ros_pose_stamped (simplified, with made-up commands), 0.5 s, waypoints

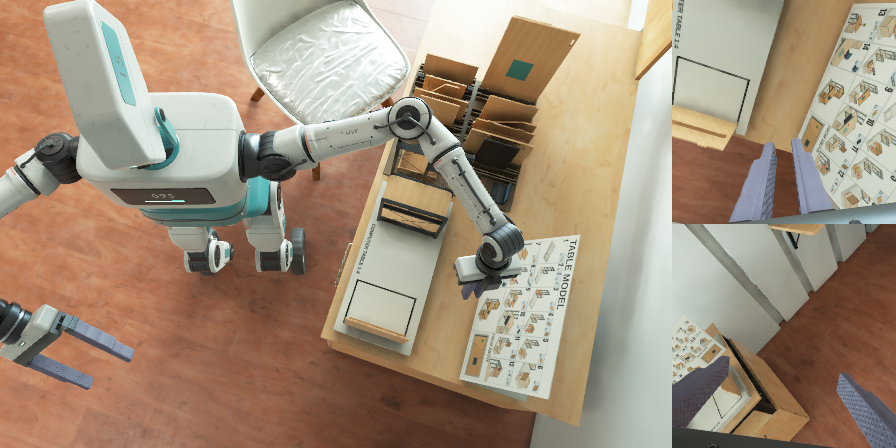R 505 -71 502, 38 65 -66, 35 -76 -55, 128. L 331 692 310, 20 -1 -98, -14 99 -3, 19. Base. Camera 541 379 1482, -31 -1 -95, 1 100 -1
right_pose: {position: {x: 0.5052, y: -0.0709, z: 0.5016}, orientation: {x: -0.906, y: -0.102, z: -0.246, w: 0.329}}
right_gripper: {position: 0.1280}
left_pose: {position: {x: 0.3310, y: 0.6924, z: 0.3103}, orientation: {x: -0.070, y: 0.993, z: -0.010, w: 0.100}}
left_gripper: {position: 0.0192}
base: {forward: 0.0000, left: 0.0000, turn_left: 0.000}

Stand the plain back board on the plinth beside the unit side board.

right_pose: {position: {x: 0.5050, y: -0.0695, z: 0.5015}, orientation: {x: -0.906, y: -0.102, z: -0.246, w: 0.329}}
left_pose: {position: {x: 0.3297, y: 0.6931, z: 0.3106}, orientation: {x: -0.070, y: 0.993, z: -0.010, w: 0.100}}
base: {forward: 0.0000, left: 0.0000, turn_left: 0.139}
